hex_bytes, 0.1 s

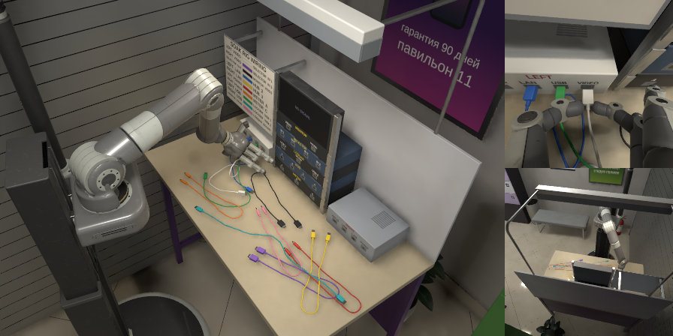R 10 1293 1463, 66 69 29, 46 -7 -89, 12, tips 0 -20 158, 30 105 172, 0 15 161, -30 95 176. Camera 1338, 0 69 73, 100 0 0

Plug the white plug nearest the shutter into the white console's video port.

8018068078188D682CFFF800800800800800800800800800800800800
